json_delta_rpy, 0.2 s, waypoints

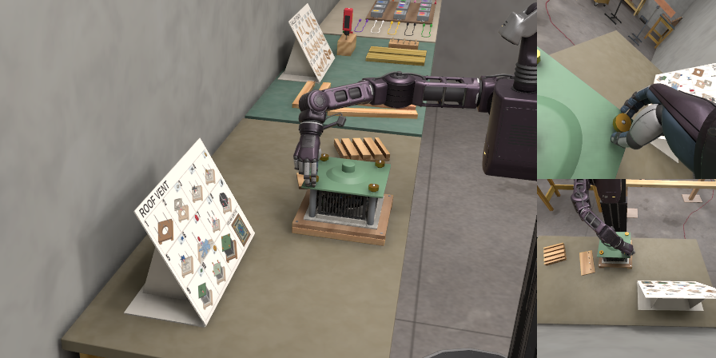R 558 142 152, -7 -5 -100, 0 100 -5, 34, tips 13 15 105, 19 62 105, 5 61 105, -8 34 55, -18 33 50. Base. Camera 264 1825 951, 22 -88 -43, -97 -25 2

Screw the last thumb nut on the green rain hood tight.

{"arm": {"position": {"x": -15.2, "y": -5.4, "z": -0.1}, "rotation": {"roll": 0.8, "pitch": -0.9, "yaw": 0.0}, "grip": 0.41, "thumb": {"thumb_x": -0.1, "thumb_y": 0.3, "thumb_z": -0.1}, "index": {"index_x": 0.0, "index_y": -0.3, "index_z": 0.0}, "middle": {"middle_x": 0.1, "middle_y": 0.6, "middle_z": -0.3}, "ring": {"ring_x": 0.0, "ring_y": 0.0, "ring_z": 0.1}, "little": {"little_x": 0.6, "little_y": -0.1, "little_z": -0.6}}}
